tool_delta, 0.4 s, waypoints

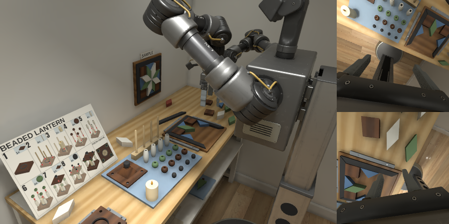R 342 639 1311, 0 100 0, 100 0 -1, 49. L 173 426 935, 0 100 0, 38 0 92, 110. Base. Camera 779, 1 47 88, 100 -3 0

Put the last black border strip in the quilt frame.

R546358530500500550489 L501500500500500500500 B500500500
